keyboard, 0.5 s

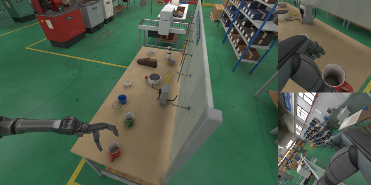R 246 81 129, -15 5 99, 99 1 15, 114, tips 18 -13 147, 25 124 148, 5 125 149, -15 125 145, -33 123 122. L -181 743 321, 42 82 -39, -67 0 -74, 104, tips 18 5 148, 25 -116 149, 5 -117 149, -15 -117 145, -34 -118 125. Camera 885, 0 71 70, 100 0 0

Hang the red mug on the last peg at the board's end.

L> d15 f63 s13
